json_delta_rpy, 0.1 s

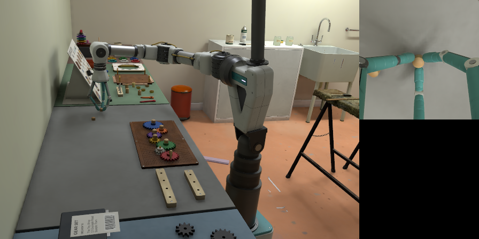R 577 -504 32, 0 0 -100, -99 -12 0, 15, tips 0 -15 199, 11 6 199, -12 7 199. Base. Camera 795 1099 625, -35 -86 -37, -93 35 6

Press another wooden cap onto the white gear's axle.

{"arm": {"position": {"x": -0.6, "y": 2.0, "z": 15.5}, "grip": 0.00}}
